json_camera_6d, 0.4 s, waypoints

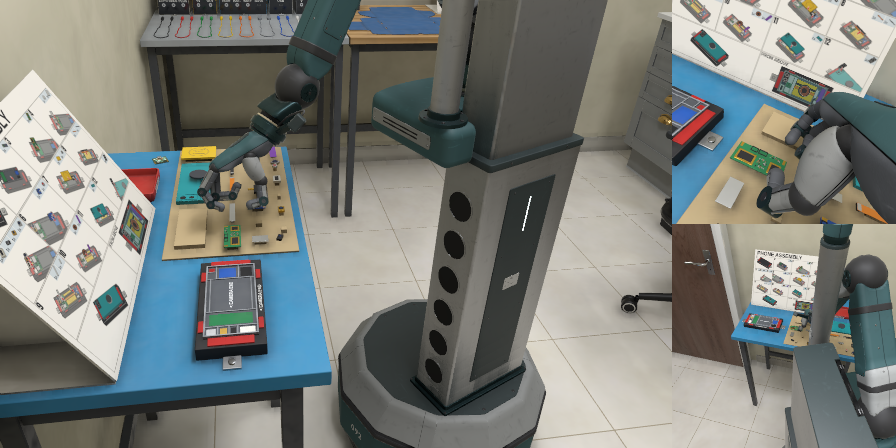R -169 -19 966, 3 99 14, -99 5 -12, 21, tips 17 22 106, 17 71 108, 6 44 75. Base. Camera 542, 3 -85 -53
{"arm": {"position": [-0.169, -0.019, 0.966], "rotation": [0.130, 0.135, -0.982, -0.991, 0.051, -0.124], "gripper": 0.021, "thumb": [0.017, 0.022, 0.106], "index": [0.017, 0.071, 0.108], "middle": [0.006, 0.044, 0.075]}, "base": [0.000, 0.000, 0.000]}

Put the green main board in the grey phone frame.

{"arm": {"position": [-0.174, 0.022, 0.965], "rotation": [0.149, 0.136, -0.979, -0.988, 0.064, -0.142], "gripper": 0.021, "thumb": [0.017, 0.022, 0.106], "index": [0.017, 0.071, 0.108], "middle": [0.006, 0.044, 0.075]}, "base": [0.000, 0.000, 0.000]}
